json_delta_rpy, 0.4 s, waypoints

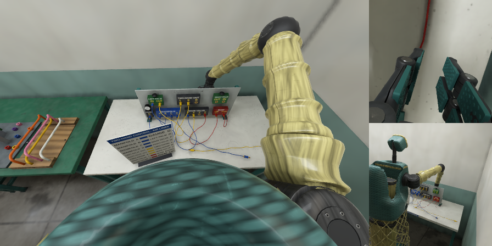R 869 -322 101, 2 7 -100, 97 -26 0, 30. Base. Head -10 55. Camera 121 -13 866, 56 -10 -82, -17 -99 0

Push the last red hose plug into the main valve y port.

{"arm": {"position": {"x": 1.0, "y": 108.5, "z": -24.3}, "rotation": {"roll": -0.3, "pitch": 0.2, "yaw": 14.8}}}
